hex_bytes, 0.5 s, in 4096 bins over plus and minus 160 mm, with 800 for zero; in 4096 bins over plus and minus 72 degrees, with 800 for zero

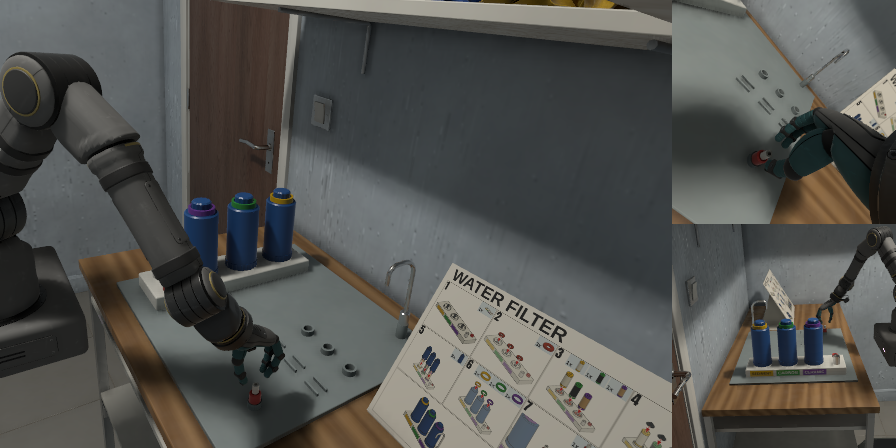R -68 527 585, 0 100 0, 77 0 63, 27, tips 12 19 105, 20 59 106, 6 59 105. Base. Camera 608, 5 39 92, 99 -12 0

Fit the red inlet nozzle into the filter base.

808808871801805808A94800800800800800800800800800800800800
